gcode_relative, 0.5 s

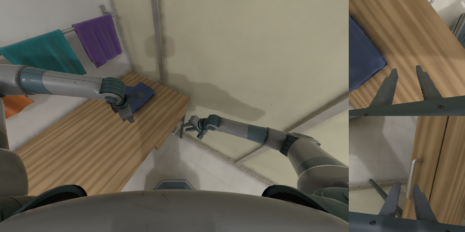R 543 -77 750, 33 51 -79, 43 67 61, 30. L 498 245 951, 23 11 -97, -87 -42 -26, 45. Base. Head 0 54. Camera 128 1 1482, 58 0 -82, 0 -100 0

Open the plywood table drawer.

T1 G91 G1 X15.6 Y26.8 Z-33.4 A8.2 B-5.7 C-0.7 S29.7
